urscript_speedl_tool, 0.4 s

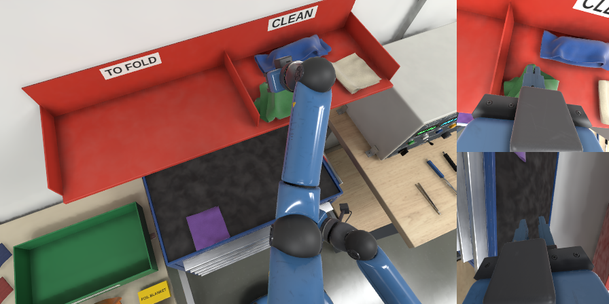R 175 851 217, -65 53 55, -40 -85 35, 24. L 105 584 516, -26 72 64, 93 0 37, 2. Base. Camera 991, -2 90 44, 100 2 0

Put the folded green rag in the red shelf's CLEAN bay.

speedl(in_tool([0.000, 0.000, 0.000, 0.00, 0.00, 0.00]), a=5) # right
rq_move(189) # right
speedl(in_tool([0.030, 0.012, -0.053, -0.01, 0.09, 0.00]), a=5) # left
rq_move(255) # left
set_base([0.000, 0.000, 0.000])
